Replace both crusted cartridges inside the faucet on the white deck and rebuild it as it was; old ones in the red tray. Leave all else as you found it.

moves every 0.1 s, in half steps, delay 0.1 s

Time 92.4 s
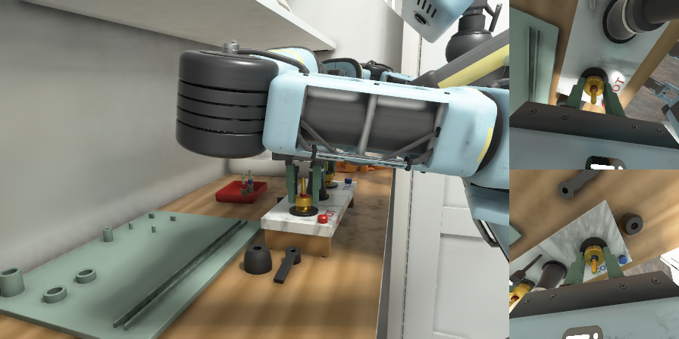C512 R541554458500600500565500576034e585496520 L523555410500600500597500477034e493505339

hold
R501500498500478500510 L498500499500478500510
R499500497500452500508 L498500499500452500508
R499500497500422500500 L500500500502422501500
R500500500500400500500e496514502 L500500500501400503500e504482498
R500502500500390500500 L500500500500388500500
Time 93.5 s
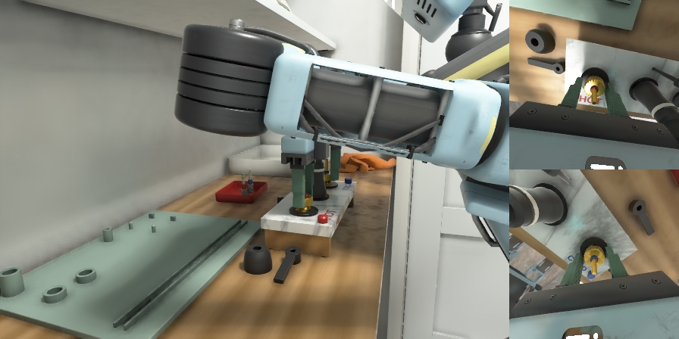C512 R541554457500600500424500565042e584503521 L523555410500600500522500598042e494499338

R500500500500456500500 L500500500500456500500
R500500500500520500500 L500500500498520499500e500498500
R500500500500570500500e504486501 L500500500500570500500
R500500500500600500500 L500500500499600502500
R500500500502612501500 L500500500497612501500
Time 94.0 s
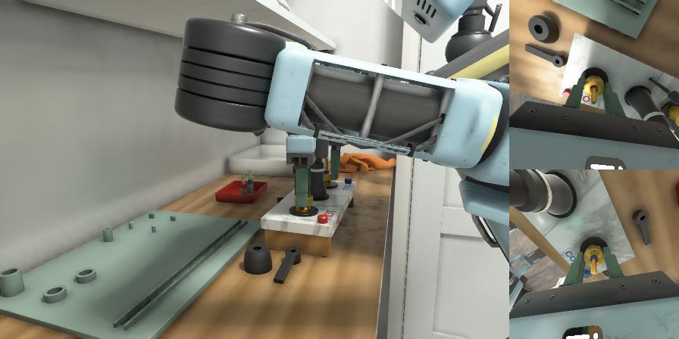C512 R541554457500600500441500580034e584502521 L523555410500600500544500590034e494500338

R500500500502612501500e504480498 L500500500498612499500e496518502
R500500500502612501500 L499500497497612501500
R500500500502614501500 L499500497497614501500e498512503
R500500500502612501500 L498500499497614501500
R501500498502602501510e504482498 L498500499499602502510
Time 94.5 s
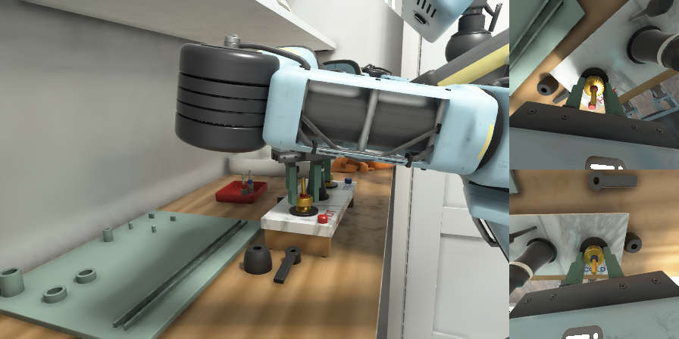C512 R541554457500600500540500592034e585498521 L523555410500600500600500506034e493504339

R501500498501546498508 L498500499499544502508
R500500500501482498500 L499500497500480500500e503490502
R498500499500428500500 L500500500500430500500
R500500500500400500500 L500500500500400500500
R500500500500388500500e498514503 L502500501502388501500e503486499
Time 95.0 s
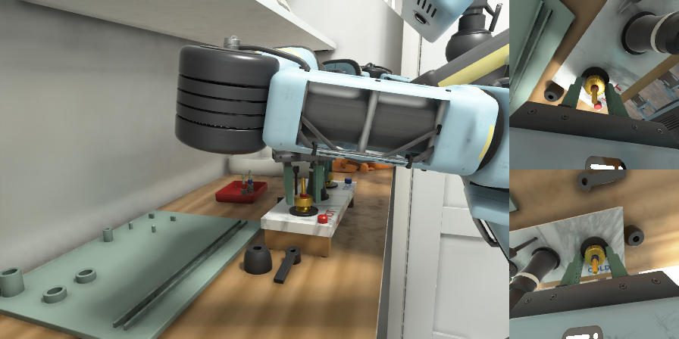C512 R541554457500600500519500598042e584499521 L523555410500600500596500529042e494504339

R500500500500386500500 L500500500502386501500
R500500500500386500500 L500500500500386500500e504478498
R500500500498386499500 L500500500503386499500
R499500502498388499500e499512502 L500500500502388501500
R500500500500398500484 L500500500500398500484
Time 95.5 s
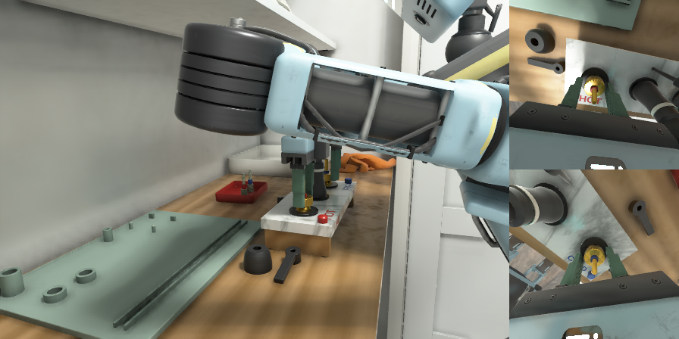C512 R541554457500600500424500565042e584503521 L523555410499600500522500597042e495499338

R500500500500456500500 L500500500500456500500
R500500500500518500500 L500500500500520500500
R500500500502570501500 L500500500500570500500e498506499
R500500500502600501500 L500500500498600499500
R500500500500612500500e504480498 L500500500498610499500
